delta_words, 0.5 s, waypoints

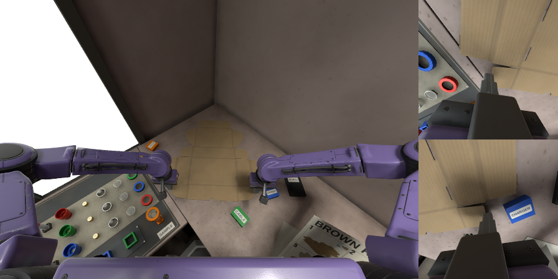R 210 689 254, 0 100 0, 100 0 -4, 0. L -178 690 271, -1 100 0, 100 1 -4, 0. Base. Head 0 52. Camera 735, 0 79 62, 100 0 0

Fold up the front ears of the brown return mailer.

R left 5 down 7 tipaway 0 open 1 L right 5 down 7 near 1 tipaway 0 B500500500 E500496
